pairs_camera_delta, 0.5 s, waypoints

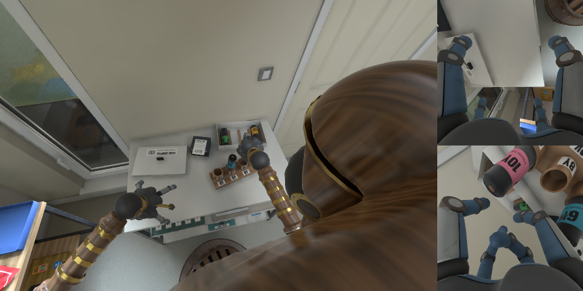R 150 -11 1025, -7 -27 96, -99 11 -4, 24, tips 0 -70 179, 22 0 179, 0 -26 114, -23 0 179. L -300 262 847, -6 25 97, 61 77 -17, 195, tips 0 110 179, 110 0 179, 0 -110 179, -110 0 179. Base. Camera 1050, 0 -56 -83

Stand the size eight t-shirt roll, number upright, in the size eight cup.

R: position x=-99 y=-47 z=+125 rotation rx=-32.8 ry=+5.7 rz=-1.1 thumb thumb_x=+0 thumb_y=+0 thumb_z=+0 index index_x=+0 index_y=+0 index_z=+0 middle middle_x=+0 middle_y=+0 middle_z=+0 ring ring_x=+0 ring_y=+0 ring_z=+0 | L: position x=+0 y=+0 z=+0 | base forward=+0 left=+0 turn_left=+0.0
